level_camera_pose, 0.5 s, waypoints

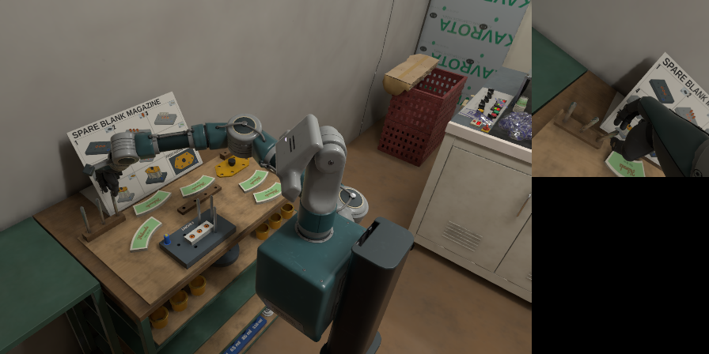R -435 795 928, 0 100 0, -77 0 64, 20, tips 15 29 124, 24 64 125, 6 64 125, -10 40 66, -22 39 60. Base. Camera 936, 3 61 79, 100 -5 0
R391699482500600500423500564020t500500500i500500500m500500500r500500500l500500500 B500500500

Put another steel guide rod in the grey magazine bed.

R391704482500600500423500564008t500505500i500492500m500492500
